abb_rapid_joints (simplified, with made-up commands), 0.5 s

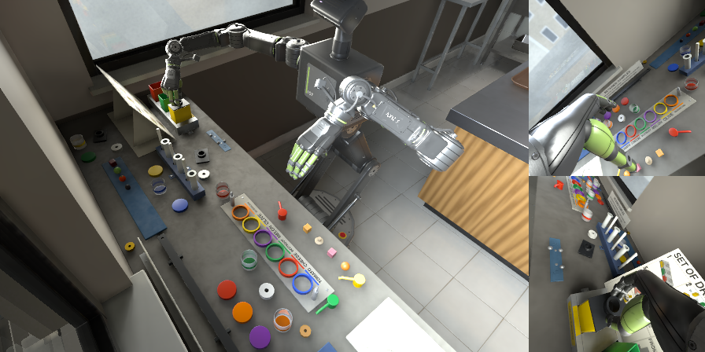R joints 89 70 -89 66 123 -68 -62, 518 -460 137, 3 2 -100, 63 77 3, 32, tips 15 22 124, 25 68 125, 6 69 125, -11 43 56, -22 42 51. L joints 121 73 -83 114 89 -92 40, 423 327 349, 0 0 -100, -100 1 0, 96, tips 15 12 123, 21 -106 124, 4 -106 125, -13 -107 122, -28 -104 102. Torso joints 457. Base. Camera 869 788 962, -38 -57 -73, -84 55 1
T_ROB_R: MoveAbsJ [88.6,70.5,-88.9,66.2,122.9,-68.0,-61.9], v10, fine, tool0;
T_ROB_R: g_MoveTo 31.6;
T_ROB_R: Set_thumb [14.9,21.8,124.2];
T_ROB_R: Set_index [24.7,68.2,125.5];
T_ROB_R: Set_middle [6.4,68.7,125.5];
T_ROB_R: Set_ring [-10.5,42.6,56.1];
T_ROB_R: Set_little [-21.9,41.5,50.7];
T_ROB_L: MoveAbsJ [120.9,73.3,-82.6,113.6,89.3,-91.8,39.9], v10, fine, tool0;
T_ROB_L: g_MoveTo 96.0;
T_ROB_L: Set_thumb [15.1,12.0,123.1];
T_ROB_L: Set_index [21.1,-105.7,124.2];
T_ROB_L: Set_middle [4.0,-106.2,125.3];
T_ROB_L: Set_ring [-12.5,-106.9,121.5];
T_ROB_L: Set_little [-28.1,-104.4,102.2];
Set_torso [457.0];
Set_base [0.0,0.0,0.0];

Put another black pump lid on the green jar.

T_ROB_R: MoveAbsJ [88.8,70.4,-88.8,66.3,122.8,-68.1,-61.7], v10, fine, tool0;
T_ROB_R: g_MoveTo 49.7;
T_ROB_R: Set_thumb [14.9,14.2,124.3];
T_ROB_R: Set_index [24.2,79.8,125.5];
T_ROB_R: Set_middle [6.5,78.8,125.7];
T_ROB_R: Set_ring [-10.4,40.6,64.1];
T_ROB_R: Set_little [-20.8,38.6,57.4];
Set_base [0.0,0.2,0.0];
